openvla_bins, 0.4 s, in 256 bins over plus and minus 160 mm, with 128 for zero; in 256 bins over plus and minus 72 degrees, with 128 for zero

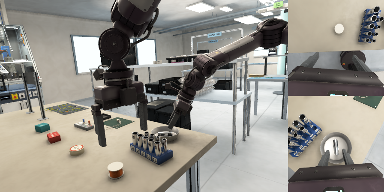R 116 122 771, -42 88 23, 12 -20 97, 42. L -48 90 437, 8 98 19, 78 -18 60, 110. Camera 1133, -8 -98 -19

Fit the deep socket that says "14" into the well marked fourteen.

128 153 133 128 128 128 67 128 128 128 128 128 128 255
